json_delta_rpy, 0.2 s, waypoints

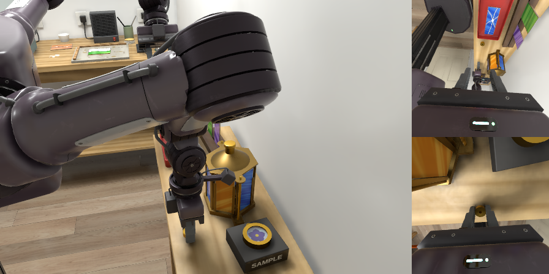R 354 -154 874, 0 0 -100, -23 -97 0, 24. L 445 197 1123, -14 -59 -80, 97 -24 0, 45. Base. Camera 148 -655 1449, 38 76 -52, 89 -45 -1

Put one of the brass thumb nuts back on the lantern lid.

{"right": {"position": {"x": 1.5, "y": -0.3, "z": 5.9}, "rotation": {"roll": 0.0, "pitch": 0.0, "yaw": -0.8}, "grip": 0.00}, "left": {"position": {"x": 0.0, "y": -0.1, "z": 0.0}}, "base": {"forward": -0.1, "left": 0.1, "turn_left": 0.0}}
